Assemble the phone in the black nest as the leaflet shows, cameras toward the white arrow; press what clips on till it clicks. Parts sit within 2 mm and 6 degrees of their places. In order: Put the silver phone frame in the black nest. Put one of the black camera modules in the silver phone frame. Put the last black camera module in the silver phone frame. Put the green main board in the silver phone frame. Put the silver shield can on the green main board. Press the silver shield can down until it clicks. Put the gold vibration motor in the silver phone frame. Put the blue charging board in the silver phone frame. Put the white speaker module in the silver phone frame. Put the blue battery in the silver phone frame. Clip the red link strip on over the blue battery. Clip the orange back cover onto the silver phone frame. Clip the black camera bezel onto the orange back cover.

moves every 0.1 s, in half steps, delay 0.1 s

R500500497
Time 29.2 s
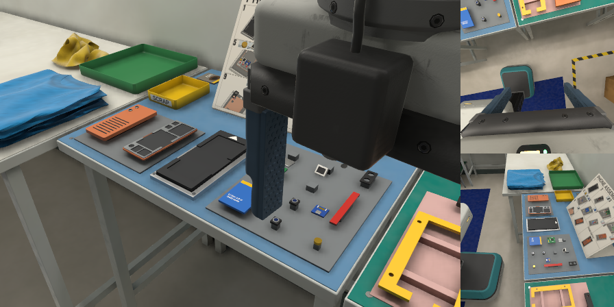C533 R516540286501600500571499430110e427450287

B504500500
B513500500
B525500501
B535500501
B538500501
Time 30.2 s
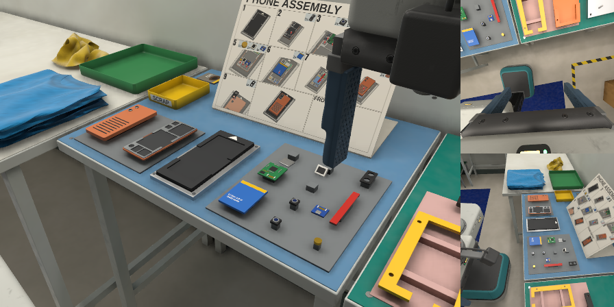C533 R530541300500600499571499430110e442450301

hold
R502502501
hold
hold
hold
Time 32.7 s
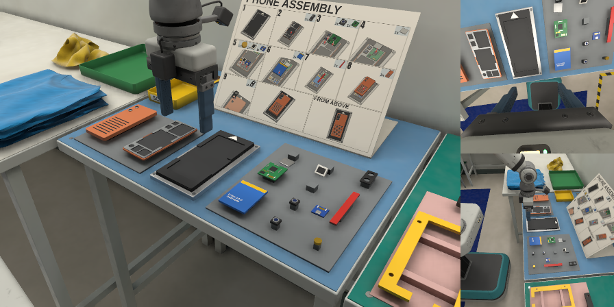C533 R479576395500600499575499434084e441455334

R441552615
R442556614
R444560605503498500500
R449562596
R460564577502496501500
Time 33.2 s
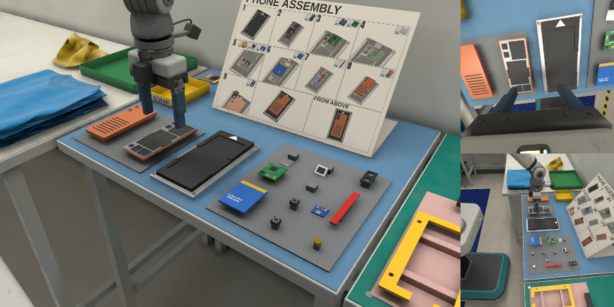C533 R464590422500600500576500435084e440466357

R472564557
R484556534
R491542516
R498522506
R502508501
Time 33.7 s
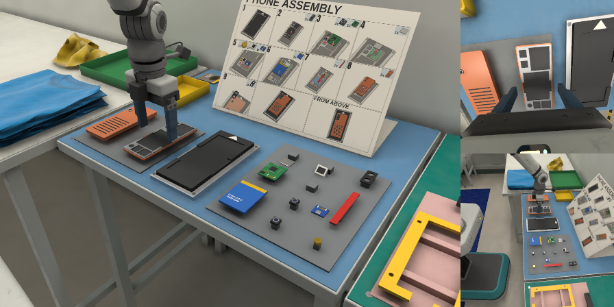C533 R459603433500600500577500436084e440478370

hold
hold
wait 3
R502510501
R503518505501500498500
R503520505
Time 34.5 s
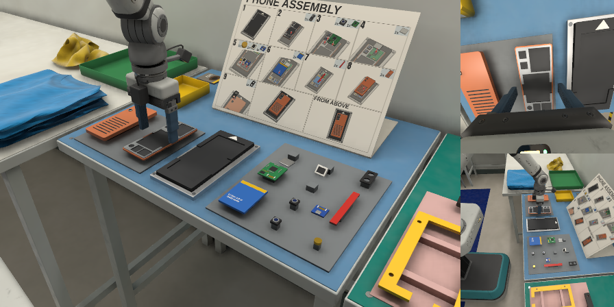C533 R459605433500600500577500436084e440479371

R500514503
R500508500
R500506500
hold
hold
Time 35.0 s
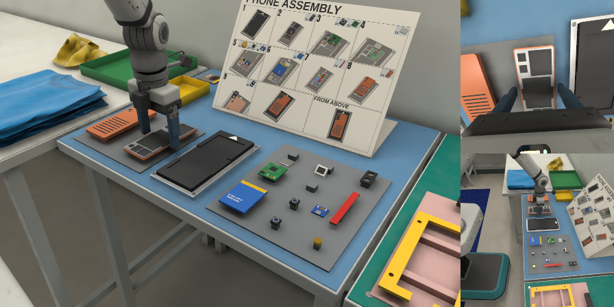C533 R459608434500600501577500436084e441481373

hold
hold
hold
R500500500500500500480
hold
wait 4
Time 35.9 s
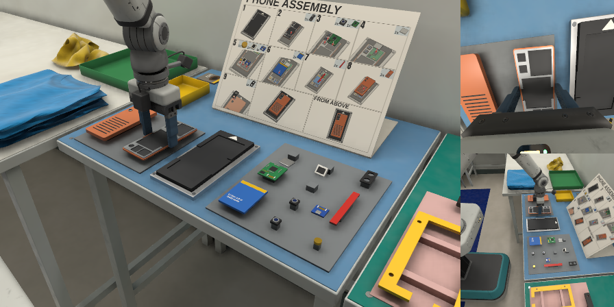C533 R459608434500600501577500436071e441481373

hold
R500500497500500500504
hold
hold
R500500500
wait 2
R505482497
R516466490
R540460471
R565470455500498500500
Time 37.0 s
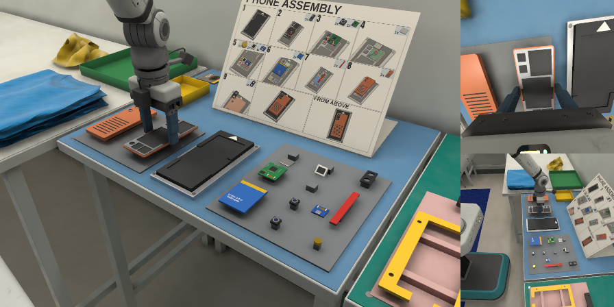C533 R461605433500600501577500436071e441479371

R582486444
R588496441497498500500
R580506444498498499500
R565512455498498499500
R542520470498498499500
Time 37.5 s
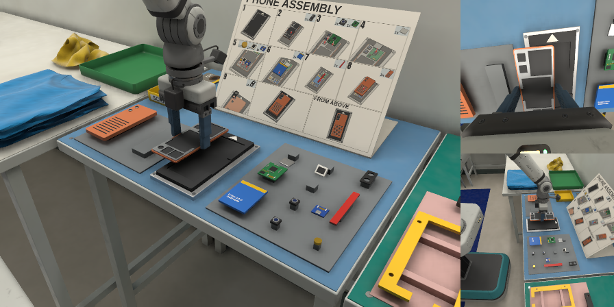C533 R479602420500600500578500438071e450475363

R524524484
R511518494
hold
hold
hold
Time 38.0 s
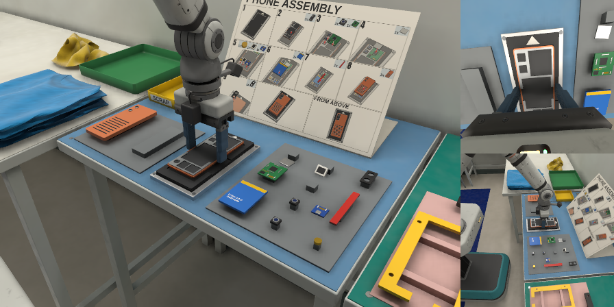C533 R486606415500600499579499438071e455477363

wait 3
R500502500
R500506500
R500508500
R500508500
R500508500
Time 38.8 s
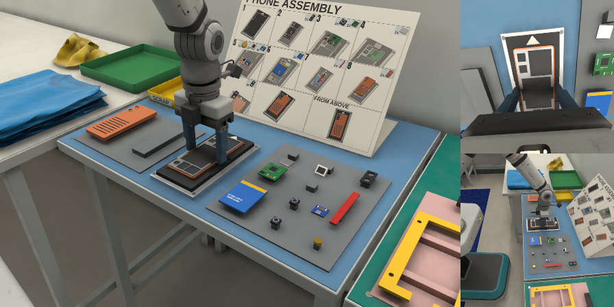C533 R486607415500600499579499438071e455477364

R500508500
R500510500
R500510500500500500500
hold
hold
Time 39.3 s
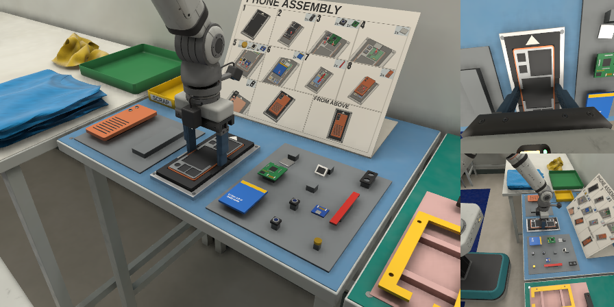C533 R486608415500600500579500438071e455478364

hold
hold
hold
R500504500500500500514
R500500500500500500507
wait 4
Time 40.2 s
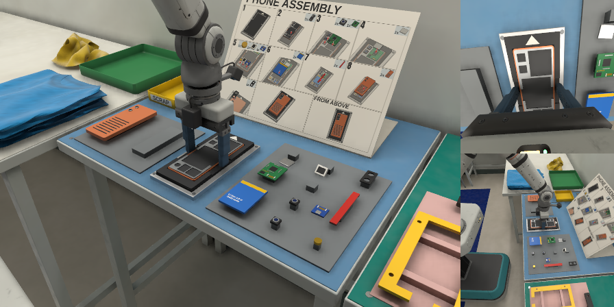C533 R486608415500600500579500438078e455478364

hold
R503480497
R508462491
R529452472
R552458452
R576468433500498500500
R585478423
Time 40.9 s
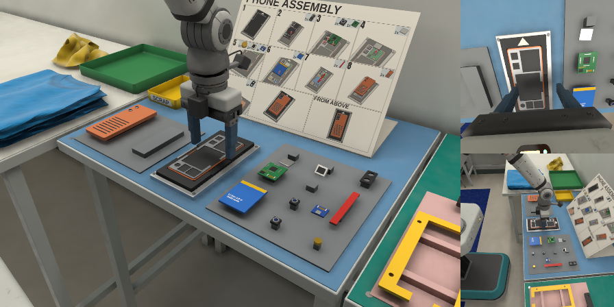C533 R491600410500600500579500439078e456473358

R592488418
R592496418500500500500
R589504421
R581510427
R568518440500500500500
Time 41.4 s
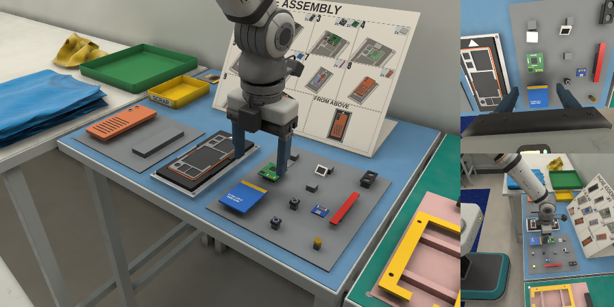C533 R513597390500600501579500439078e467471346

R555522452
R536526468
R520526483
R507518495
R501506498
